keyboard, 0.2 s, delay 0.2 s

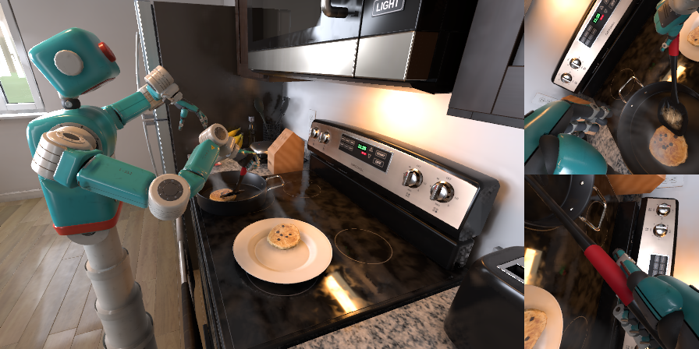R -24 303 685, 48 83 -29, 53 -1 85, 0, tips 43 64 51, 14 27 45, 3 27 44, -5 25 40, -16 24 36. L -219 187 805, 0 100 0, -94 0 -33, 63, tips 10 8 81, 14 -69 82, 3 -70 83, -8 -70 80, -19 -69 68. Camera 486, 0 40 92, 100 0 0

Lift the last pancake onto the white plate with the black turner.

R> d2 f15 s1 i1 q1 j1 little 1 0 0
